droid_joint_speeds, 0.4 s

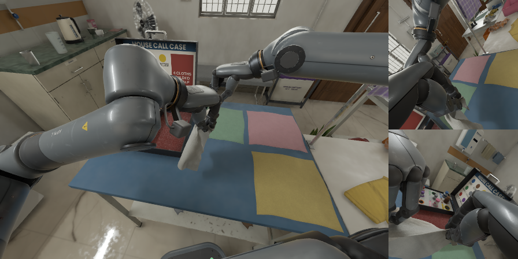R joints -19 119 37 129 125 -33 5, 492 -159 266, 9 25 -96, 74 63 23, 0, tips 15 36 124, 24 48 124, 6 48 125, -14 43 56. L joints 64 39 -44 139 59 -78 42, 390 -108 261, 12 -20 -97, -47 85 -23, 0, tips 17 -35 125, 24 -52 125, 6 -50 124, -14 -43 56. Torso joints 565. Base. Head -11 46. Camera 129 -16 521, 68 -14 -72, -20 -98 0

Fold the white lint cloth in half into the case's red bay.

[0.12, -0.43, -0.05, 0.20, -0.27, -0.29, 0.00, 1.00, 0.000, 0.000, 0.000, 0.000, 0.000, 0.000, 0.000, 0.000, 0.000, 0.000, 0.000, 0.000, 0.00, -0.09, -0.14, 0.05, -0.06, -0.03, 0.12, 1.00, 0.000, 0.000, 0.000, 0.000, 0.000, 0.000, 0.000, 0.000, 0.000, 0.000, 0.000, 0.000, 0.000, 0.000, 0.000, 0.000, 0.00, 0.00]
